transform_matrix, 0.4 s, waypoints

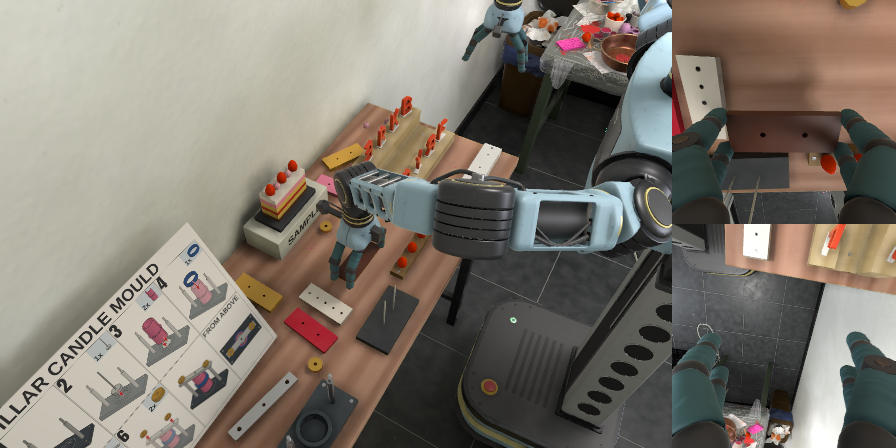R 401 -299 197, 0 0 -100, 100 9 0, 112, tips 19 -66 131, 19 66 131, -19 66 131, -19 -66 131. L 479 283 62, 0 0 -100, -11 -99 0, 101, tips 19 58 131, 19 -59 131, -19 -59 131, -19 58 131. Base. Camera 194 862 974, 31 -54 -78, -89 -46 -3
right matrix: -0.087 0.996 0.000 0.401 0.996 0.087 0.002 -0.299 0.002 0.001 -1.000 0.197; gripper: 0.112; thumb: 0.019 -0.066 0.131; index: 0.019 0.066 0.131; middle: -0.019 0.066 0.131; ring: -0.019 -0.066 0.131
left matrix: 0.994 -0.111 0.003 0.479 -0.111 -0.994 -0.004 0.283 0.003 0.003 -1.000 0.062; gripper: 0.101; thumb: 0.019 0.058 0.131; index: 0.019 -0.059 0.131; middle: -0.019 -0.059 0.131; ring: -0.019 0.058 0.131
base: 0.000 0.000 0.000

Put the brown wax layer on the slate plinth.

right matrix: -0.087 0.996 0.001 0.401 0.996 0.087 0.001 -0.298 0.001 0.001 -1.000 0.197
left matrix: 0.998 -0.066 -0.002 0.383 -0.066 -0.998 0.003 0.350 -0.002 -0.002 -1.000 0.145; gripper: 0.086; thumb: 0.019 0.047 0.133; index: 0.019 -0.039 0.134; middle: -0.019 -0.040 0.134; ring: -0.019 0.041 0.134
